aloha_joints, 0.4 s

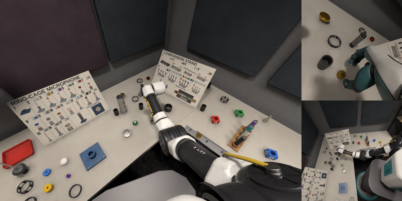R joints 38 -2 55 0 -55 -3, 645 -205 66, 0 0 -100, 100 6 0, 44, tips 15 17 124, 23 77 125, 6 76 125, -10 40 66, -21 39 60. Torso joints 435. Base. Head -18 48. Camera 69 -28 736, 63 -21 -75, -31 -95 0
[0.656, -0.035, 0.955, -0.001, -0.965, -0.052, 0.46, 0.015, 0.017, 0.124, 0.023, 0.077, 0.125, 0.006, 0.076, 0.125, -0.010, 0.040, 0.066, -0.021, 0.039, 0.060, 0.435, 0.000, 0.000, 0.000, -0.315, 0.839]

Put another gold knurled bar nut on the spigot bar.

[0.654, -0.035, 0.912, -0.003, -0.916, -0.049, 0.46, 0.015, 0.017, 0.124, 0.023, 0.077, 0.126, 0.006, 0.076, 0.125, -0.010, 0.040, 0.066, -0.021, 0.039, 0.060, 0.435, 0.000, 0.000, 0.000, -0.314, 0.839]
